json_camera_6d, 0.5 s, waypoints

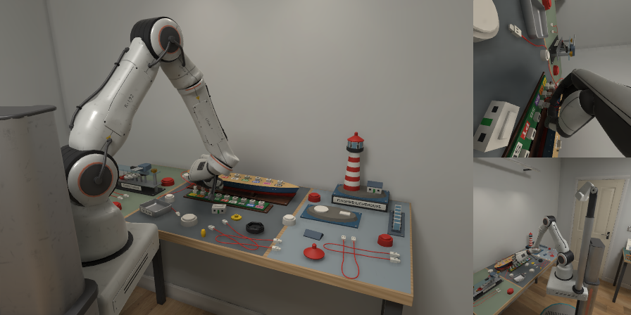R -97 117 1310, 28 45 85, -89 -20 40, 0, tips 23 52 155, 27 77 157, 8 62 104, -14 57 92, -30 56 83. Base. Camera 534, -2 -96 -29
{"arm": {"position": [-0.097, 0.117, 1.310], "rotation": [-0.352, 0.869, -0.349, -0.892, -0.199, 0.405], "gripper": 0.000, "thumb": [0.023, 0.052, 0.155], "index": [0.027, 0.077, 0.157], "middle": [0.008, 0.062, 0.104], "ring": [-0.014, 0.057, 0.092], "little": [-0.030, 0.056, 0.083]}, "base": [0.000, 0.000, 0.000]}

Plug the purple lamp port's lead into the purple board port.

{"arm": {"position": [-0.098, 0.124, 1.311], "rotation": [-0.353, 0.868, -0.349, -0.892, -0.199, 0.405], "gripper": 0.000, "thumb": [0.027, 0.073, 0.144], "index": [0.030, 0.058, 0.146], "middle": [0.009, 0.061, 0.095], "ring": [-0.014, 0.058, 0.084], "little": [-0.029, 0.058, 0.076]}, "base": [0.000, 0.000, 0.000]}
